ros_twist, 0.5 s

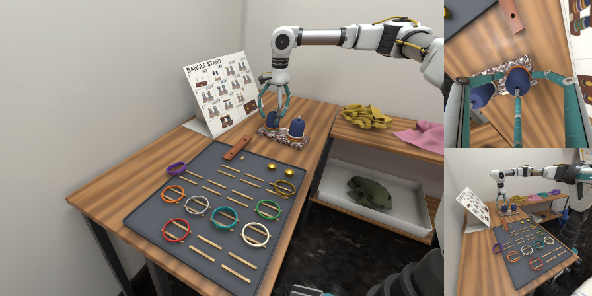R 511 -430 77, -4 -1 -100, 53 -85 -1, 73, tips 0 -43 199, 37 21 199, -37 21 199. Camera 270 389 485, 42 -71 -56, -85 -52 1

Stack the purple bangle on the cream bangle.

twist: {linear: {x: 0.063, y: 0.138, z: 0.081}, angular: {x: -0.03, y: 0.07, z: -0.25}}
gripper: {position: 0.073}
thumb: {thumb_x: 0.000, thumb_y: 0.000, thumb_z: 0.000}
index: {index_x: 0.000, index_y: 0.000, index_z: 0.000}
middle: {middle_x: 0.000, middle_y: 0.000, middle_z: 0.000}
